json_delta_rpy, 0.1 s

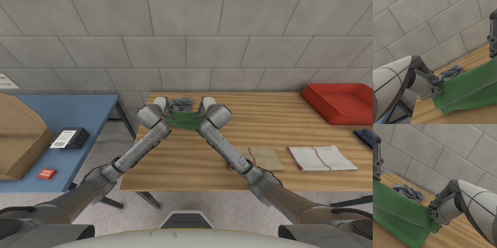R 652 -84 146, 40 15 -90, 92 -2 40, 3, tips 16 36 134, 27 54 136, 10 57 138, -11 53 132. L 652 103 147, 40 -14 -91, -92 -3 -40, 4, tips 16 -35 135, 26 -54 136, 10 -57 138, -11 -53 132. Base. Head 0 49. Camera 137 0 623, 66 0 -75, 0 -100 0

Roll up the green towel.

{"right": {"grip": 0.00}, "left": {"grip": 0.00}, "base": {"forward": 3.8, "left": -0.6, "turn_left": 0.0}}
